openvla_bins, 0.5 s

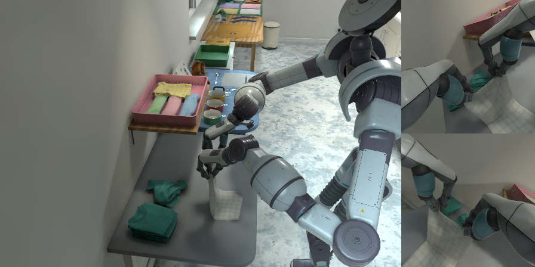R 54 96 1472, -11 91 41, -99 -5 -14, 0, tips 19 47 154, 30 62 155, 5 61 155. L 39 162 1378, -5 71 70, 92 30 -24, 0, tips 20 -49 154, 31 -63 155, 6 -62 154. Base. Camera 1892, -1 -83 -56

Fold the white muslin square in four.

109 145 144 131 119 142 0 128 128 128 128 128 128 128 128 128 110 146 142 131 120 140 0 128 128 128 128 128 128 128 128 128 128 128 128
